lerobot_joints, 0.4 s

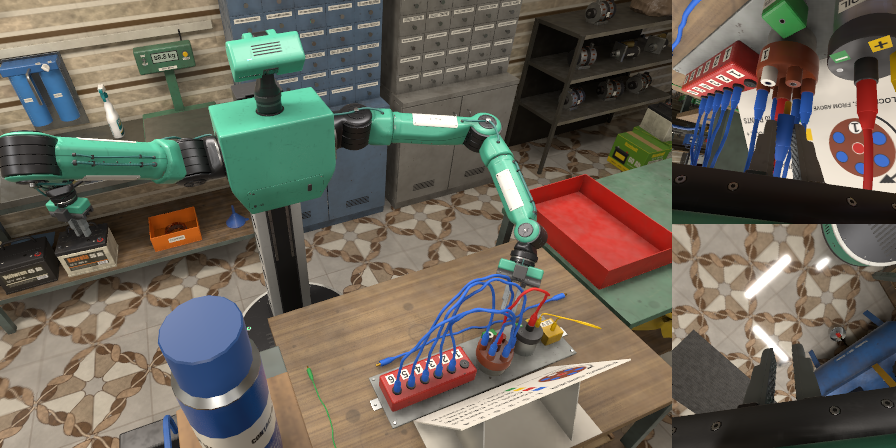R joints 136 45 78 126 75 55 40, -38 -617 240, 1 0 -100, 50 87 0, 17. L joints 75 72 -94 84 135 -36 -66, 662 449 173, 52 -57 -63, 74 68 0, 16. Torso joints 703. Base. Camera 1214 -220 1128, -72 25 -65, 35 93 -3
{"right_j1.pos": 136.1, "right_j2.pos": 44.9, "right_j3.pos": 77.7, "right_j4.pos": 126.3, "right_j5.pos": 75.3, "right_j6.pos": 54.7, "right_j7.pos": 40.0, "right_grip.pos": 16, "left_j1.pos": 75.0, "left_j2.pos": 72.4, "left_j3.pos": -94.1, "left_j4.pos": 84.5, "left_j5.pos": 135.5, "left_j6.pos": -36.1, "left_j7.pos": -65.8, "left_grip.pos": 14, "t1.pos": 702.8, "forward.pos": 0.0, "left.pos": 0.0, "turn_left.pos": 0.0}

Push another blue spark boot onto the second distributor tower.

{"right_j1.pos": 136.2, "right_j2.pos": 45.1, "right_j3.pos": 77.8, "right_j4.pos": 126.3, "right_j5.pos": 75.5, "right_j6.pos": 54.6, "right_j7.pos": 39.9, "right_grip.pos": 16, "left_j1.pos": 61.0, "left_j2.pos": 68.6, "left_j3.pos": -82.5, "left_j4.pos": 80.5, "left_j5.pos": 149.2, "left_j6.pos": -30.6, "left_j7.pos": -80.8, "left_grip.pos": 0, "t1.pos": 704.0, "forward.pos": 0.0, "left.pos": 0.0, "turn_left.pos": 0.0}
